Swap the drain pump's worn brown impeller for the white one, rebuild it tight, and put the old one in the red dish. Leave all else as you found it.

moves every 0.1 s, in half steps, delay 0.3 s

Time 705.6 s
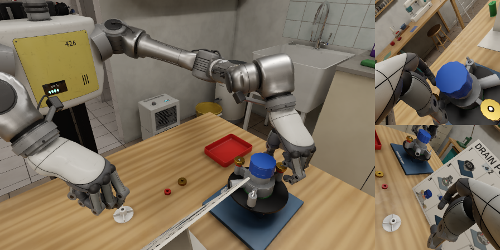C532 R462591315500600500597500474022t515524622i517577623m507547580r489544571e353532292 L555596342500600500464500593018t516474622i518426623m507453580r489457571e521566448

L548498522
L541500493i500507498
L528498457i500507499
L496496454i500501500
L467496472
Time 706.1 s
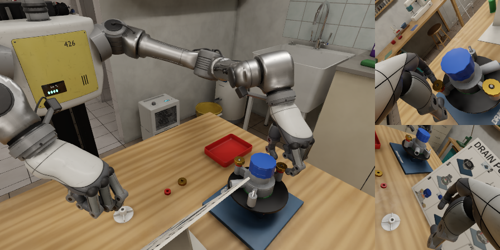C532 R461591314500600500597500474022t515524622i517577623m507547580r489544571e352532291 L561597349500600500464500593018t516472622i517422624m507453580r489457571e523566454

L456498485
L452498486
L458498513t502491499
L469498546t502490499
L499498551t501497500
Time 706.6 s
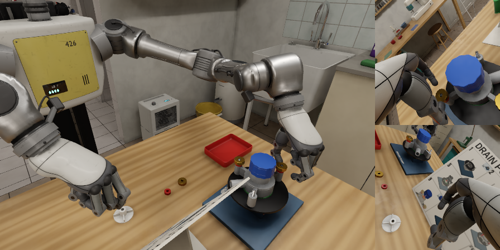C532 R462591315500600500597500474022t515524622i517577623m507547580r489544571e353532291 L560597342500600500464500593024t515480623i518427623m507453580r489457571e521565446

L525498531t500501500
L542498522
L548498522
L544500495i500507498
L530498457i500507498
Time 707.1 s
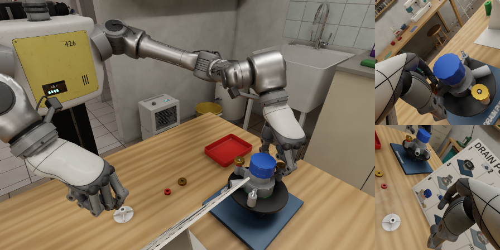C532 R461591315500600500597500474022t515524622i517577623m507547580r489544571e352532291 L556596347500600500465500594017t516471622i518423624m507453580r489457571e522568453

L496496452i500501500e486482444
L466498473
L456496485
L452498486
L458498513t502491499
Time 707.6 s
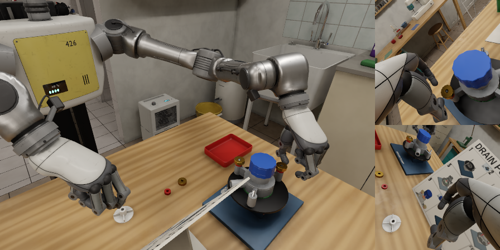C532 R462591315500600500597500474022t515524622i517577623m507547580r489544571e353532292 L564597343499600501464499593017t516473622i518427623m507453580r489457571e521564445

L469500547t502490499
L498498549t501497499
L525498531t500501500
L542498522
L548500522
